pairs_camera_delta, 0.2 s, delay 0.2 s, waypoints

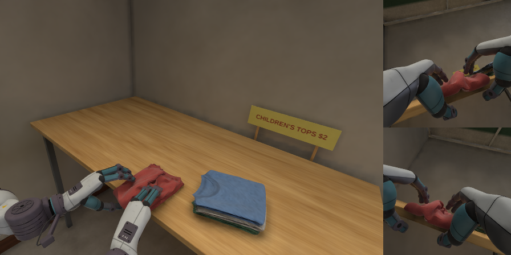R -139 245 631, 12 8 99, 39 -92 3, 79, tips 21 8 153, 30 108 154, 6 108 154. L -228 216 682, 70 32 64, -39 92 -4, 80, tips 21 -8 153, 30 -108 155, 5 -108 154. Base. Camera 1321, 9 -89 -44

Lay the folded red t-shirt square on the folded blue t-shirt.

R: position x=+0 y=+0 z=+0 rotation rx=-0.5 ry=-0.1 rz=+0.1 grip=-11 thumb thumb_x=+0 thumb_y=+6 thumb_z=+0 index index_x=+0 index_y=-5 index_z=+0 middle middle_x=+0 middle_y=-5 middle_z=+0 | L: position x=-2 y=-2 z=-1 rotation rx=-0.5 ry=-0.3 rz=+0.5 grip=-10 thumb thumb_x=+0 thumb_y=-5 thumb_z=+0 index index_x=+0 index_y=+5 index_z=+0 middle middle_x=+0 middle_y=+5 middle_z=+0 | base forward=+1 left=+0 turn_left=+0.0
